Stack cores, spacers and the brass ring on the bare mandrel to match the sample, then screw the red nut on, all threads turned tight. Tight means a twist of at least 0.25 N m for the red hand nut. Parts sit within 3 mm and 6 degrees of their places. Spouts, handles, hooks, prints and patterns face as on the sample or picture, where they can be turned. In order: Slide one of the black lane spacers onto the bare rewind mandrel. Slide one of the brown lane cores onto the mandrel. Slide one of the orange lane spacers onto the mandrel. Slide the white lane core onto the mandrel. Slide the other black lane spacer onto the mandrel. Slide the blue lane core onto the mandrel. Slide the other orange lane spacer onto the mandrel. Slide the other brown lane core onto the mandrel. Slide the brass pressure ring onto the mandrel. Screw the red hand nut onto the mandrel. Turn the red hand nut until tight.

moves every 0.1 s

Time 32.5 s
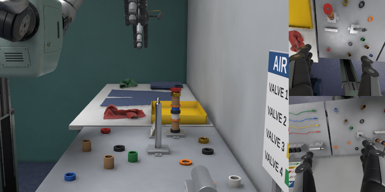C510 R494487500500600500502500600126t500425645i523574647m500574647r477574647e433416455 L496509611499600500498500400126t500576645i523426647m500426647r477426647e444424665

R499499500 L499499500
B500500496
B498501487
B497503473
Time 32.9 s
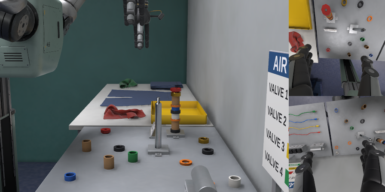C510 R493487499500600500504500600126t500425645i523574647m500574647r477574647e431416455 L497509609499600500496500400126t500576645i523426647m500426647r477426647e446424664

B496505460
B494506449
B493506440
B493507433
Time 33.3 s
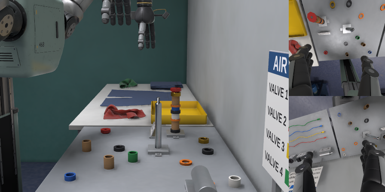C510 R478487484500600500521500598126t500425645i523574647m500574647r477574647e413416452 L501509592499600500479500402126t500576645i523426647m500426647r477426647e458424656

B492508427
R499500500 B492508426
B492508426
B492508428
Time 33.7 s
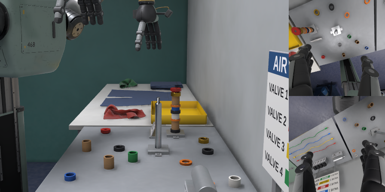C510 R456487469500600500543499590126t500425645i523574647m500574647r477574647e385416452 L502509569499600500458500409126t500576645i523426647m500426647r477426647e475424641

B493507433
B494506441
B495505452
B496504464
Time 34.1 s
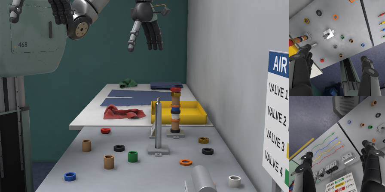C510 R437487461501600500557499582126t500425645i523574647m500574647r477574647e363416457 L500508552499600501443500418126t500576645i523426647m500426647r477426647e486424627

B497503476
B498501488
hold
hold
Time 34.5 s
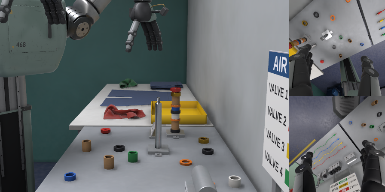C510 R434487460501600500560500580126t500425645i523574647m500574647r477574647e358416459 L499509549499600501440500420126t500576645i523426647m500426647r477426647e488424623

hold
hold
hold
hold
R499503501e502504500 L499503501e501504498
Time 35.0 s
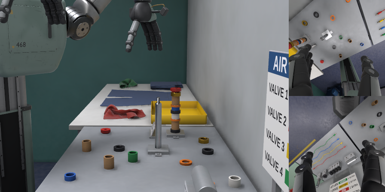C510 R434487460500600500560500580126t500425645i523574647m500574647r477574647e358416459 L499509549499600500440500420126t500576645i523426647m500426647r477426647e488424623

R499511501e502512500 L499511501e501512498
R499519500e502519500 L499519500e501519498
R499522500e502522499 L499522500e501521498
R499522501e502521499 L499521501e501521498
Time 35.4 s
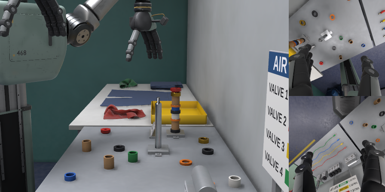C510 R434496460500600500560500580126t500425645i523574647m500574647r477574647e358423459 L499517549499600501440500420126t500576645i523426647m500426647r477426647e489431623

R499517501e502519501 L499517501e500520499
R499509501e502512502 L499509501e499513498
hold
hold
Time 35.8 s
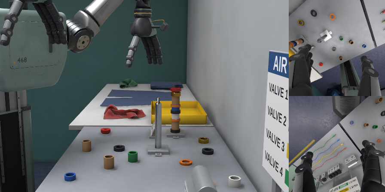C510 R434499460500600500560500580126t500425645i523574647m500574647r477574647e358429459 L499521549499600500440500420126t500576645i523426647m500426647r477426647e488437623

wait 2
L499500500
Li500495498r500495498
Li500485492r500485492
Li500483491r500483491
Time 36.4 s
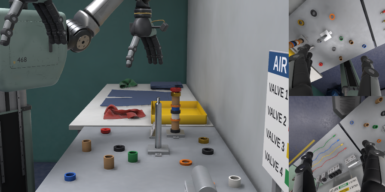C510 R434499460500600500560500580126t500425645i523574647m500574647r477574647e358429459 L499521549499600500440500420126t500576645i523421644m500426647r477421644e488437623

Li500477486r500478486
Lr500484489
Li500489492r500489491
Lr500495496
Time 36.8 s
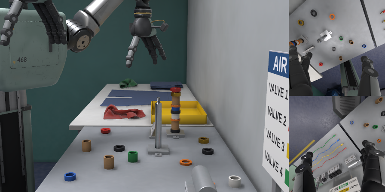C510 R434499460500600500560500580126t500425645i523574647m500574647r477574647e358429459 L499521549499600500440500420126t500576645i523399631m500426647r477400631e488437623

hold
L498501501500499500500t500498500m500502500
L495506502500497502500t500494500m500506500
L492512503500493504500t500491500m500509500
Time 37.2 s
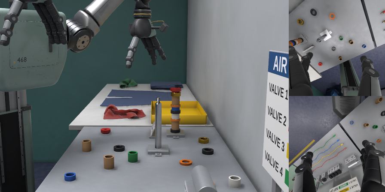C510 R434499460500600500560500580126t500425645i523574647m500574647r477574647e358429459 L498522549498600501442499419126t500573645i523397629m500429647r477397629e489437623

L488520505500488506500t500490500m500510500
L484525506500485508500t500490500m500510500
L482528506500484509500t500492500m500510500
L482528506500484508500t500493500m500511500
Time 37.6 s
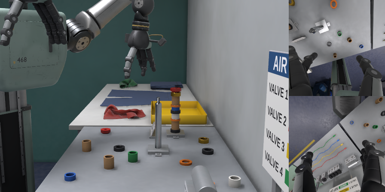C510 R434499460500600500560500580126t500425645i523574647m500574647r477574647e358429459 L492533551487599499460494408103t500562646i523397629m500441647r477397629e495445626

L482529506500484508500t500494500m500511500
L482529506500484509500t500494499m500511499
L483528506500484509500t500493499m500511500e516532512
L483528507500484509500t500492499m500505500e513531513
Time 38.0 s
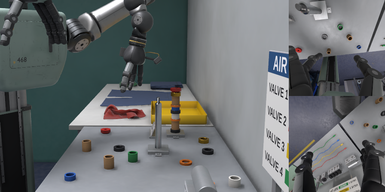C510 R434499460500600500560500580126t500425645i523574647m500574647r477574647e358429459 L485544553476597496482492402085t500556645i523397629m500453646r477397629e502456631

L483529507500484509500t500492499m500505500
L484528508499484508500t500491500e508533517
L486527510499484508500t500498500m500501500e506537521
L489527512500483509500t500499501i500501501m500507500r500501501e503536524
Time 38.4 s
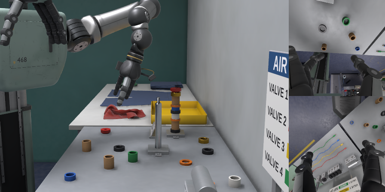C510 R434499460500600500560500580126t500425645i523574647m500574647r477574647e358429459 L477558557464593488511491401071t500547645i523397629m500459646r477397629e505471639

L493527515500484508500t500501500i500500499m500501500r500500499e498536525
L495526518500484508500t500497500e493536530
L498525520500484509500t500495500i500499499e489534534
L500525521500484508500r500498498e485531533
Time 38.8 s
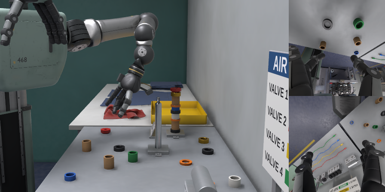C510 R434499460500600500560500580126t500425645i523574647m500574647r477574647e358429459 L475569564456587478536495407068t500546645i523400632m500460646r477401632e502486652

L502527521500484508500t500499500i500497497m500502500e482527530
L502529518500485508500t500496500i500499499m500507500r500498498e483522524
L501533513501491505500t500500499i500498498m500499500r500496497e492517511
Re502500500 L500536509501496502500t500498500i500496496r500497498
